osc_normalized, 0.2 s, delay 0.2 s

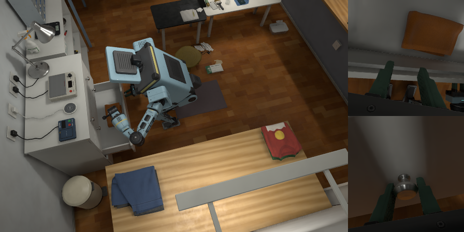R 403 -162 374, 91 0 -42, 0 -100 -1, 34. L 500 189 592, 9 -22 -97, 0 -97 23, 39. Base. Camera 208 1154 2414, -10 -43 -90, -97 23 -1

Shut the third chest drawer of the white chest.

[0.000, 0.000, 0.000, 0.000, 0.000, 0.000, 1.00, -0.081, 0.025, 0.060, 0.047, -0.052, 0.013, 0.29, 0.000, 0.000, 0.000]
